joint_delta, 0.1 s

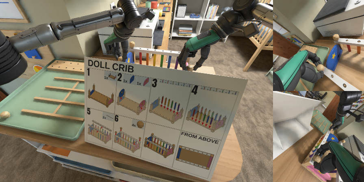R joints 100 29 -80 59 117 -81 -63, 614 -99 161, -1 -1 -100, -4 100 -1, 21, tips 15 30 124, 24 66 125, 6 66 125, -10 40 63, -21 39 56. L joints 106 32 -90 81 56 -99 98, 641 191 163, 0 0 -100, -62 -78 0, 21, tips 16 -29 124, 23 -66 124, 6 -65 125, -10 -40 64, -21 -40 58. Torso joints 188. Base. Head 11 34. Camera 172 17 454, 68 16 -71, 19 -98 -4

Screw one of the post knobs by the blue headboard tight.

R518598455682408668821485t501514496i499492499m500493498r500500497l500500498 L495597509596503657285485t501487496i499505499m500506498r500500497l501499498 B500500500
